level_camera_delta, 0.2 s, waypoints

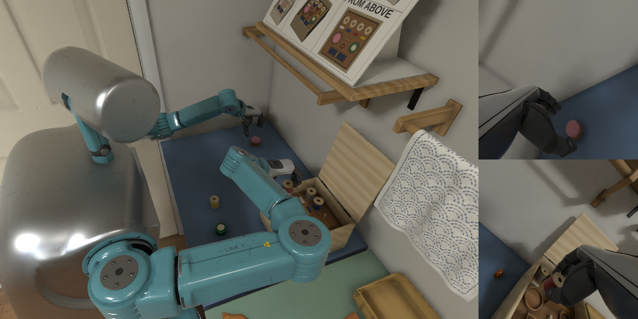R 154 633 597, 33 94 11, 89 -35 29, 25, tips 15 28 124, 21 67 125, 4 68 125. L 71 699 975, 10 99 10, -71 14 -69, 61, tips 15 -9 124, 21 -85 125, 4 -85 125. Base. Camera 807, 1 67 75, 100 -2 0

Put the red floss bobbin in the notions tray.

R528500481500504499485t501515496i500491498m500496499 L500500500500500500501t500500500i500500500m500500500 B500500500
